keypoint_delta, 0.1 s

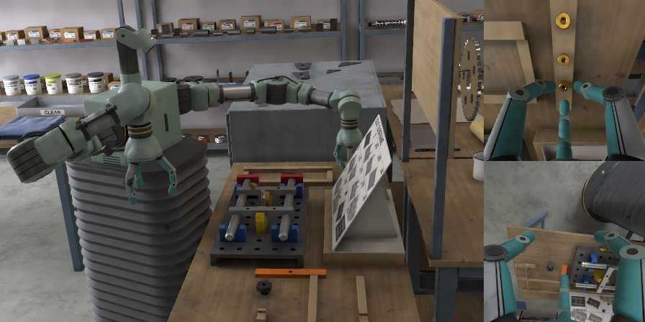R -280 597 1406, 0 100 0, 51 0 86, 103, tips 0 -60 147, 52 30 146, -51 29 147. L 338 811 2021, 0 100 0, 93 0 38, 32, tips 0 25 146, 21 -12 146, -21 -12 146. Base. Camera 867, -2 35 94, 100 7 0

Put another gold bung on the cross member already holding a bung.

R500500500498500496503500504t500500500i500500500m500500500 L499518498494501498504501503t500497499i496502498m504502498 B500500500
